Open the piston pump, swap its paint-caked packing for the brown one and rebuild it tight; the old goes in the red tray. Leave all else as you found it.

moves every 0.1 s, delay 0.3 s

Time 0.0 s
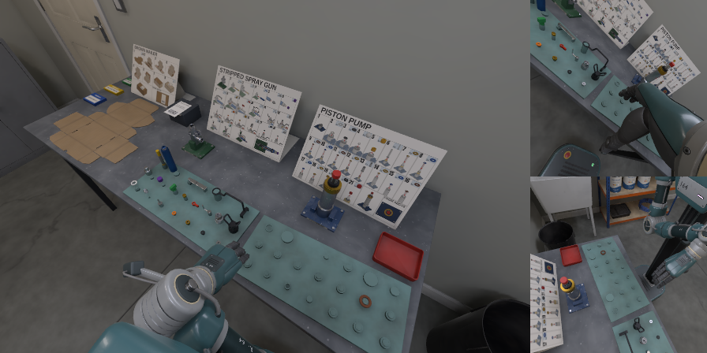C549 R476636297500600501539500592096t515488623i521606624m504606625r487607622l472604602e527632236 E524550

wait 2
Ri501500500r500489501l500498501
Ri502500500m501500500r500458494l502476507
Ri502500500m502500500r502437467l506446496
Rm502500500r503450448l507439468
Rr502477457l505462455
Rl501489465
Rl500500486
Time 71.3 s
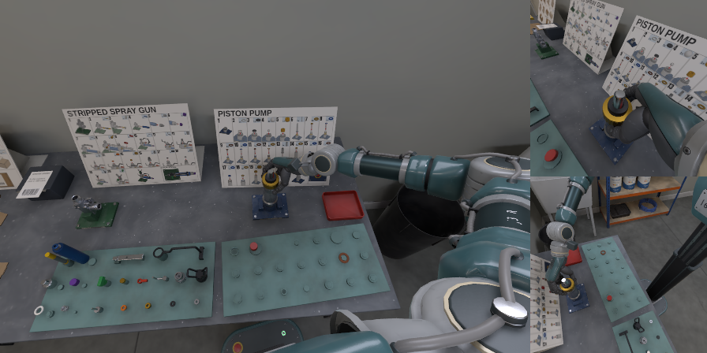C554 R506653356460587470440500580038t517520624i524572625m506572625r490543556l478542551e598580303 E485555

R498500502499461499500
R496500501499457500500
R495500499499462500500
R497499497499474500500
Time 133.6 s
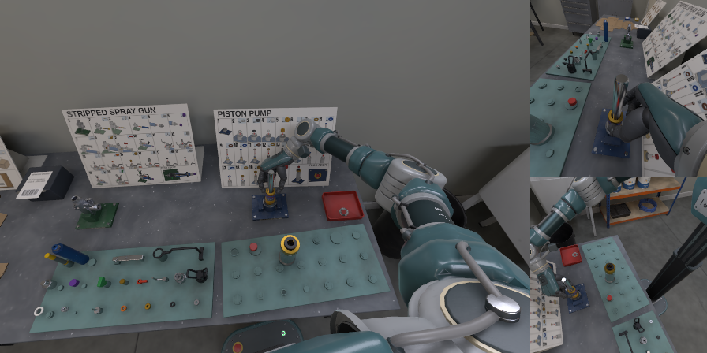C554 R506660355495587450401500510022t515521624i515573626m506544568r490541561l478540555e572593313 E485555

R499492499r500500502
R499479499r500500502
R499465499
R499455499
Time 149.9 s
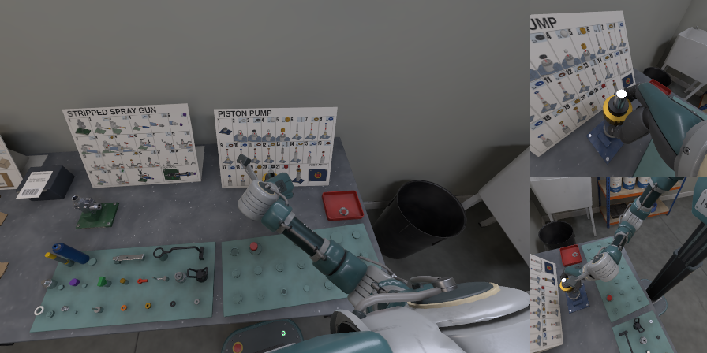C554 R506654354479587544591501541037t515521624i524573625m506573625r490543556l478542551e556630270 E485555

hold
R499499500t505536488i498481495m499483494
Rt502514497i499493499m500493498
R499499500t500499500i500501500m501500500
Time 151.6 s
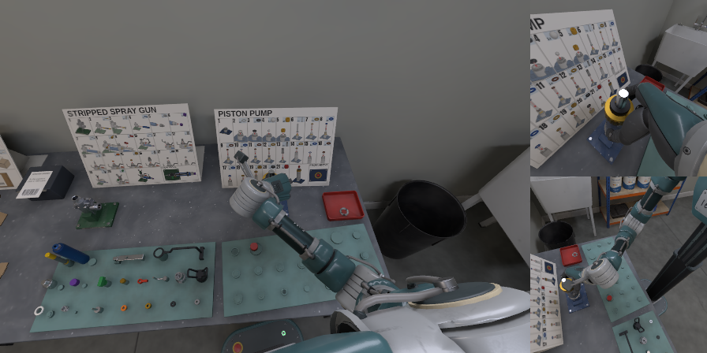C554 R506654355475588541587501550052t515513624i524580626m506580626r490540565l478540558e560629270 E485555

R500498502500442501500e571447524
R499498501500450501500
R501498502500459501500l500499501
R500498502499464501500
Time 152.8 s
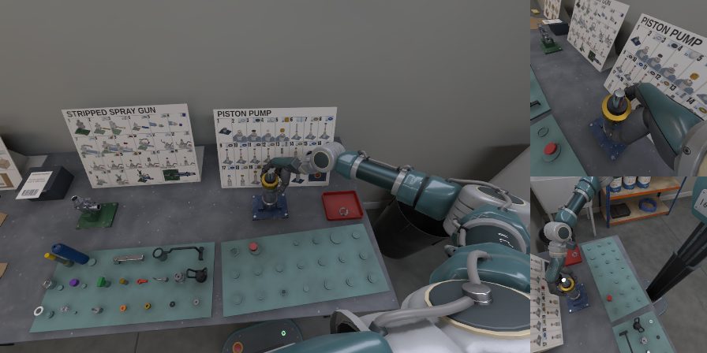C554 R506654355469588464427502568051t516514624i524580626m506580626r490540566l479539560e595591298 E485555

R494499500499447500500
R493499499499443500500
R493498498500442500500
R495499496500441500500
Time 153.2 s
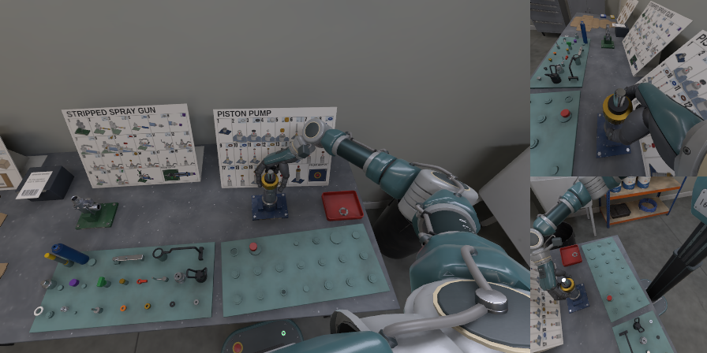C554 R505654355499588452400501503051t516514624i524580626m506580626r490540566l479539560e575594311 E485555

R496498495500441499500
R497497494501442499500
R498497494501442499500
R500498493501441499500e473494500
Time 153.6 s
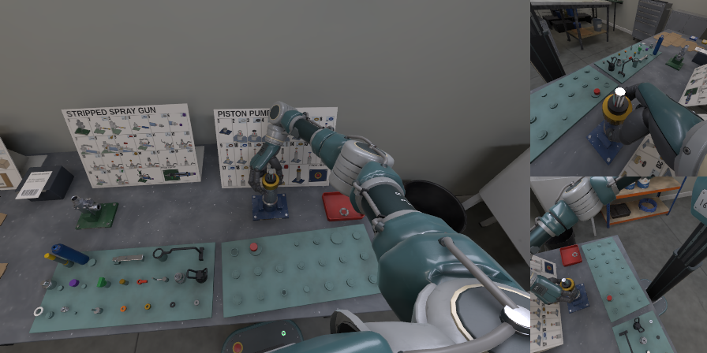C554 R505654355531588464425500433051t516514624i524580626m506580626r490540566l479539560e540587322 E485555

R500499493501441499500
R501499494501442499500e509494505
R500499494500443499500e512483509
R501499494500443499500e513472513
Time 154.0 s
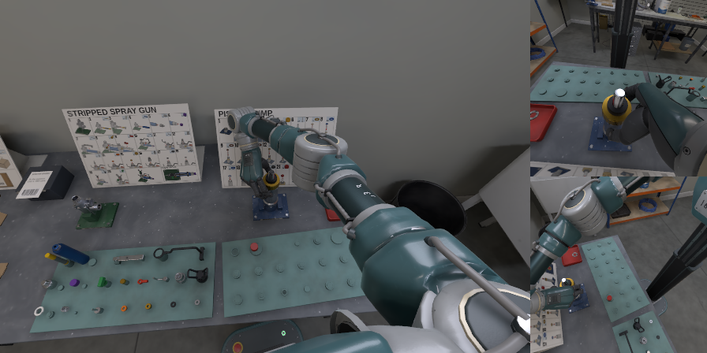C554 R505654354547588502502501400051t516514624i524580626m506580626r490540566l479539560e530585323 E485555

R502500494500443500500e512463514
R504500495499443500500e514463512
R505499496499444500500e518468509
R504499496499453500500e523482504
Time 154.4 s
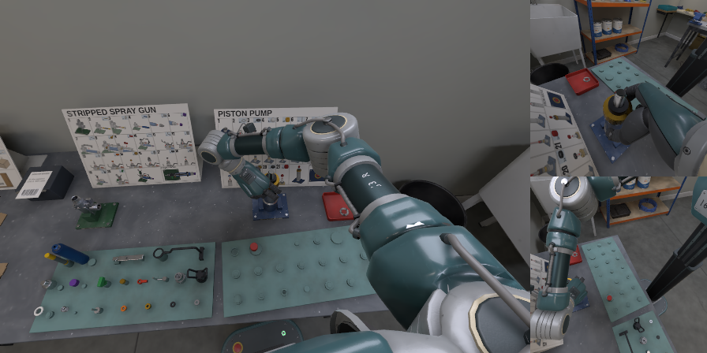C554 R505653354529587539577502437051t516514624i524580626m506580626r490540566l479539560e536573328 E485555

R502499497499464500500e521489502
R501500498500479500500
hold
R498499499
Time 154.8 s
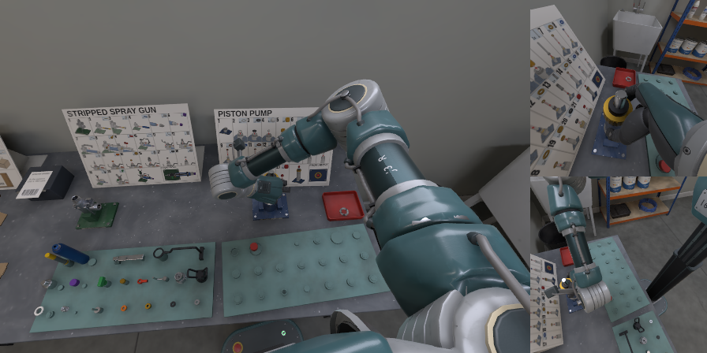C554 R506653354498588548600501502051t516514624i524580626m506580626r490540566l479539560e544564330 E485555

hold
Rt499502500i500498500m500498500
R500499498500500500500t499505500i500495500m500495500
Ri500495500m500495500
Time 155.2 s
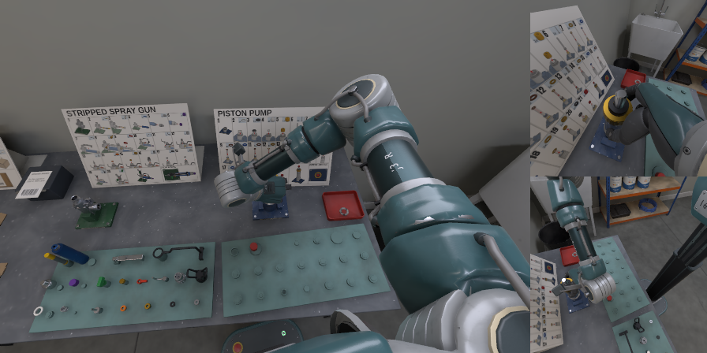C554 R506653354495588548600501509051t516514624i524580626m506580626r490540566l479539560e545562330 E485555

Rt500504500i500495500m500494500
Rt500504500i500495500m500494500
Ri500498499m500498499
Rt502521496i499490498m500490497r500501498l500501498
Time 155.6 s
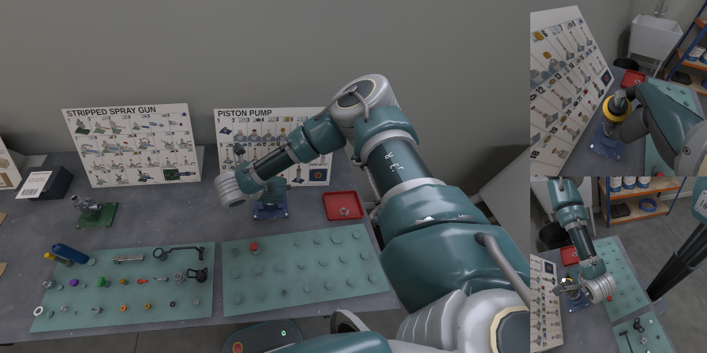C554 R506653353495588548600501509042t515518625i524575626m506575626r490540566l479539560e545562331 E485555

R498500499t504537487i498482495m500483493r500500497l501500497
R498500499500501500500t505543482i498478494m500479491r500500497l501500497
R498499499500510500500t504542483r500500497l501501497
R498499499500523500500t504542482i497476493m499476491r500500497l501500497
R496499500501538499500r500500497l500500498
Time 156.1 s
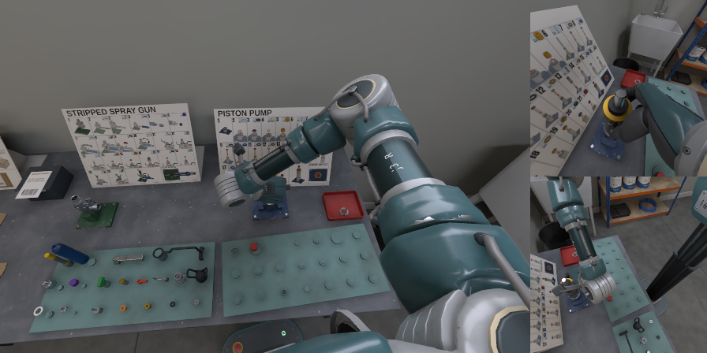C554 R506653353495588548600501508038t515521624i524574625m506574625r490540563l479539557e545563330 E485555

R495499500501550499500r500500497l500500498
R495500501500556500500
R496500502500557500500r500501498l500501498
R497500502500557500500e476518492
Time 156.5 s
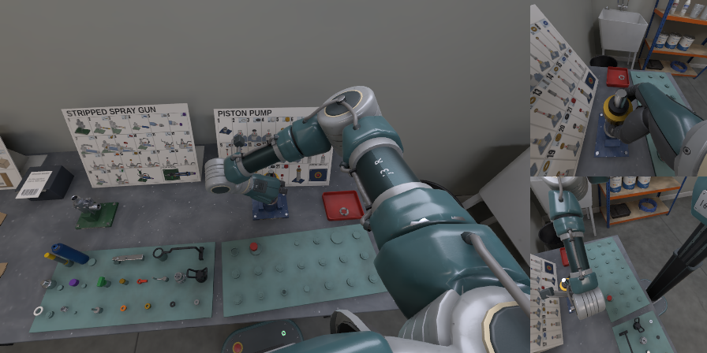C554 R505653354520587544591501457037t514521624i524573625m506574625r490540560l479540554e538570329 E485555

R497500503501557499500
R498500503501557499500t506543482r499501498l500501499
R500500503501557500500
R501500503501557500500
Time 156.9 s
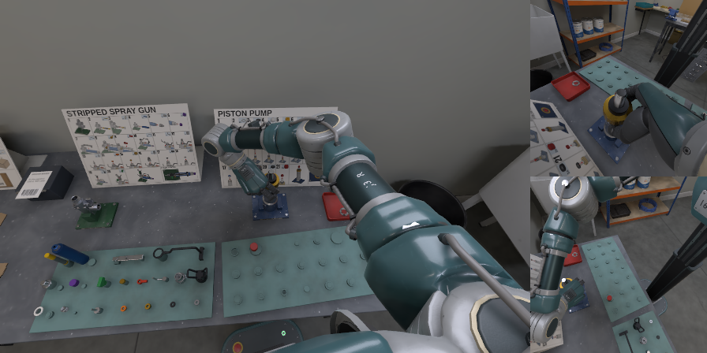C554 R505654354546588513527501404037t515521624i524573625m506574625r491541558l479541552e529579325 E485555

R502500503501556500500m500478491r500502499l500501499
R503501502501556499500e552504503
R504501502501557499500
R505501501501558500500e589505490
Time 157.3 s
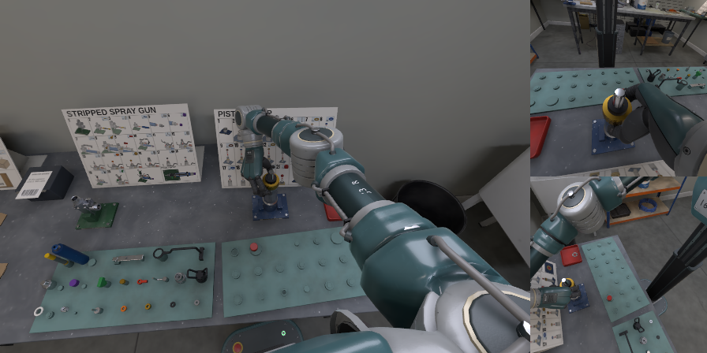C554 R505654355541588474445500416037t516521624i524573625m506573625r490542556l478542551e530583323 E485555

R505500500502558500500
R506500499502558499500
R506501498501557499500
R505500497501552500500e561490467
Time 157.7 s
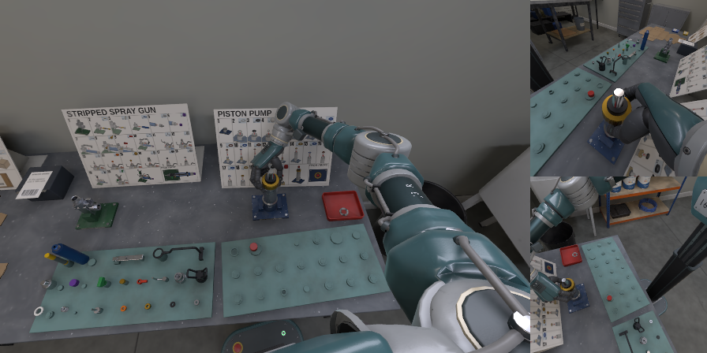C554 R505654355507587452401501486037t516520624i524572625m507573625r490543556l478542551e565584320 E485555

R504500497502545499500
R503500497501540499500e532478485
R502500497501530500500
R501500498501521500500
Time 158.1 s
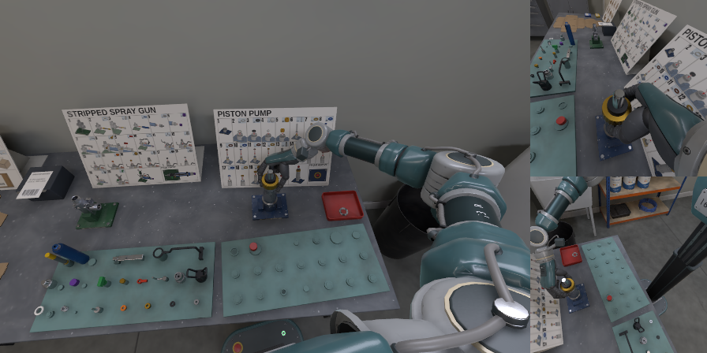C554 R505654356470588462424502565038t516520624i524572625m507573625r490543556l478542551e592581308 E485555

R501500498501517499500
R500500497500516499500e506498495
R500499497500515500500
R500499496501515500500e508519482
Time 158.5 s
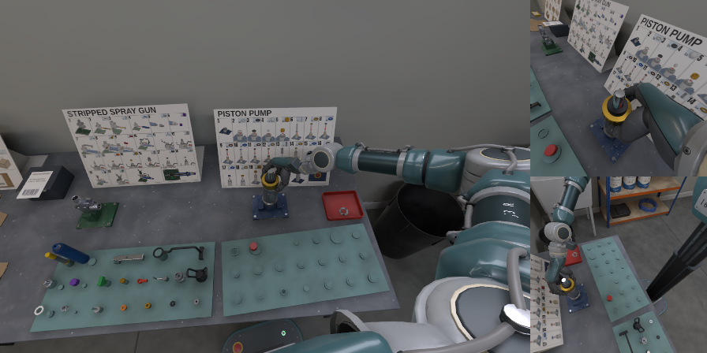C554 R506654356459588474449501586038t516520624i524572625m507572625r490543556l478542551e598574306 E485555

R500500497501515499500t503544481m498479492e506524480
R500500496500521499500
R500500495500528499500
R500500496500532499500
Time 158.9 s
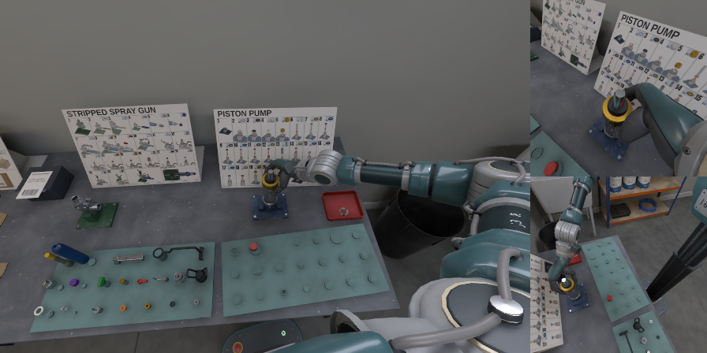C554 R506654355455587483467501594037t516520624i524572625m507573625r490543556l478542551e601581299 E485555

R499501496500536499500
R499501495501545500500
R498500495501554500500e457550491
R497500495501558499500e441550498
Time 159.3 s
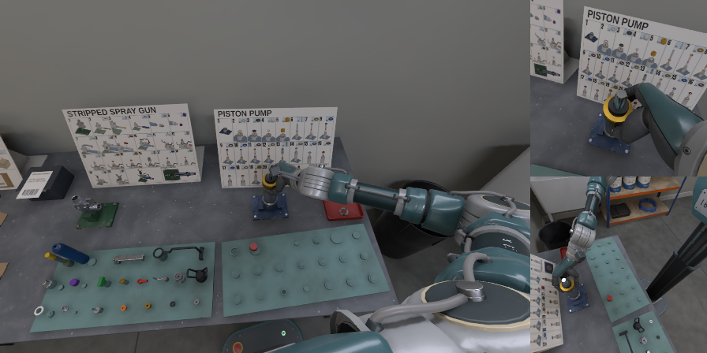C554 R506654355452588504512502599037t514520624i524572625m505573625r490543556l478542551e599595290 E485555

R496500496500555499500e433543501
R497500496500544499500e441531502
R497500496500531499500e456518502
R499499497500516499500
